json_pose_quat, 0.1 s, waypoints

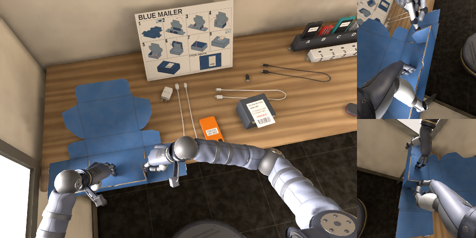R 450 64 863, -8 -7 -99, 54 83 -10, 0, tips 32 78 94, 28 108 122, 5 40 64, -10 38 59, -22 38 55. L 481 288 831, -12 22 -97, -54 81 24, 96, tips 15 8 123, 21 -106 124, 4 -106 125, -12 -107 122, -28 -103 103. Base. Camera 189 93 1777, 42 -16 -89, -37 -93 -1
{"right": {"position": [0.450, 0.064, 0.863], "rotation": [0.031, -0.284, -0.957, 0.045], "gripper": 0.000, "thumb": [0.032, 0.078, 0.094], "index": [0.028, 0.108, 0.122], "middle": [0.005, 0.040, 0.064], "ring": [-0.010, 0.038, 0.059], "little": [-0.022, 0.038, 0.055]}, "left": {"position": [0.481, 0.288, 0.831], "rotation": [0.025, 0.286, -0.950, -0.121], "gripper": 0.096, "thumb": [0.015, 0.008, 0.123], "index": [0.021, -0.106, 0.124], "middle": [0.004, -0.106, 0.125], "ring": [-0.012, -0.107, 0.122], "little": [-0.028, -0.103, 0.103]}, "base": [0.000, 0.000, 0.000]}

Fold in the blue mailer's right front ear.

{"right": {"position": [0.453, 0.082, 0.861], "rotation": [0.043, -0.282, -0.957, 0.050], "index": [0.029, 0.110, 0.121], "little": [-0.021, 0.037, 0.055]}, "left": {"position": [0.481, 0.289, 0.816], "rotation": [0.042, 0.284, -0.947, -0.141], "middle": [0.001, -0.126, 0.121], "little": [-0.028, -0.104, 0.103]}}
